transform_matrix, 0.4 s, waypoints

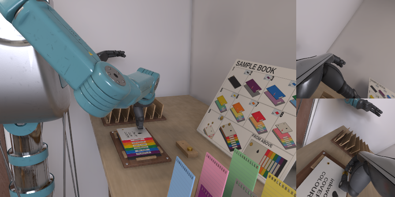R 379 -30 26, 0 0 -100, 15 99 0, 3, tips 17 33 105, 18 60 108, 6 43 72. L 347 293 241, 54 -84 -6, -80 -49 -34, 96, tips 15 12 123, 21 -106 124, 4 -106 125. Base. Camera 151 -943 384, 27 93 -25, 96 -28 -1
right matrix: -0.989 0.149 0.001 0.379 0.149 0.989 -0.001 -0.030 -0.002 -0.001 -1.000 0.026; gripper: 0.003; thumb: 0.017 0.033 0.105; index: 0.018 0.060 0.108; middle: 0.006 0.043 0.072
left matrix: -0.254 -0.802 0.540 0.347 -0.231 -0.492 -0.839 0.293 0.939 -0.338 -0.060 0.241; gripper: 0.096; thumb: 0.015 0.012 0.123; index: 0.021 -0.106 0.124; middle: 0.004 -0.106 0.125
base: 0.000 0.000 0.000

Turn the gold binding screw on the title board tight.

right matrix: -0.625 0.781 -0.002 0.380 0.781 0.625 0.000 -0.032 0.001 -0.002 -1.000 0.026; gripper: 0.000; thumb: 0.019 0.044 0.100; index: 0.020 0.048 0.102; middle: 0.006 0.043 0.068
left matrix: -0.254 -0.802 0.541 0.347 -0.232 -0.492 -0.839 0.293 0.939 -0.339 -0.061 0.241
